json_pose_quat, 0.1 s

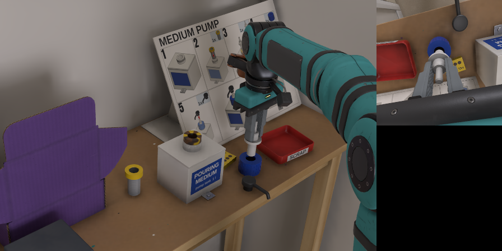R 552 -439 904, 0 0 -100, 17 99 0, 20. Camera 19 561 1639, 49 -68 -54, -79 -61 5
{"arm": {"position": [0.552, -0.439, 0.904], "rotation": [0.001, -0.086, -0.996, -0.001], "gripper": 0.020}}

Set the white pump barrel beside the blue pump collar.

{"arm": {"position": [0.552, -0.439, 0.880], "gripper": 0.010}}
